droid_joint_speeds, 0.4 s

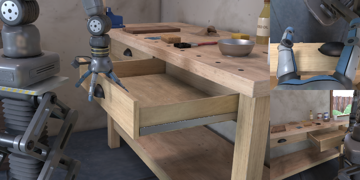R joints 83 34 129 2 17 -84, 59 -291 783, 1 0 -100, 100 -1 1, 126, tips 0 -73 123, 96 0 109, 0 74 123, -94 0 111. Torso joints 182. Camera -922 -812 1132, 89 36 -30, 38 -93 0

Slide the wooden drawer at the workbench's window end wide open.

[-0.06, -0.18, -0.08, -0.02, 0.26, 0.09, 0.03, 0.000, 0.000, 0.000, 0.000, 0.000, 0.000, 0.000, 0.000, 0.000, -0.001, 0.000, -0.001, 0.000]
